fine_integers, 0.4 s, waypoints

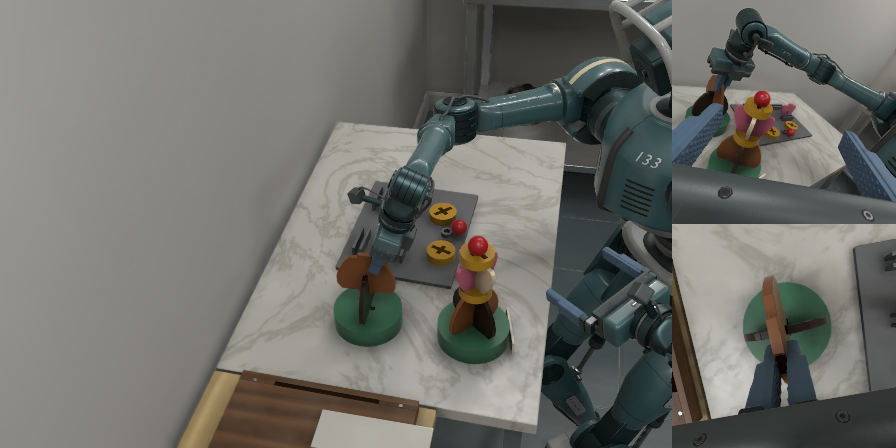R 604 -47 160, 28 -17 -95, -52 -86 1, 8. L 360 256 318, 27 -96 -7, -94 -28 18, 110. Base. Camera 931 1029 1206, -18 -75 -64, -96 29 -7
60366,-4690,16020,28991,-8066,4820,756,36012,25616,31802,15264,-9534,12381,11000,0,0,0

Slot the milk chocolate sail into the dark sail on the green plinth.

60381,-4691,14916,28992,-8064,4833,538,36010,25613,31803,15264,-9534,12380,11000,-3,-5,3
